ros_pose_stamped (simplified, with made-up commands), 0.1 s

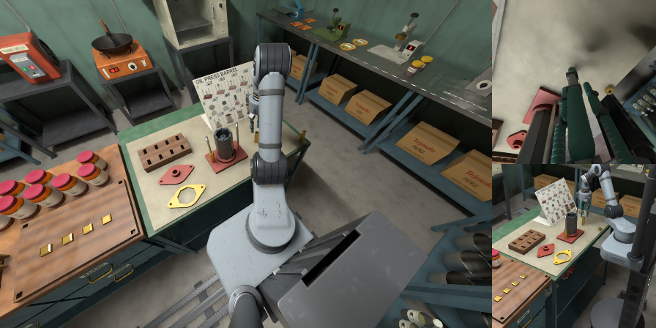R 508 -287 105, 1 -1 -100, -28 -96 0, 42. Base. Camera -2 130 747, 46 -31 -83, -56 -83 0
pose: {position: {x: 0.5085, y: -0.2872, z: 0.1046}, orientation: {x: 0.990, y: -0.139, z: 0.005, w: 0.003}}
gripper: {position: 0.0421}
base: {forward: 0.0000, left: 0.0000, turn_left: 0.000}

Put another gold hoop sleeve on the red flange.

pose: {position: {x: 0.5067, y: -0.2820, z: 0.0880}, orientation: {x: 0.990, y: -0.140, z: 0.003, w: 0.005}}
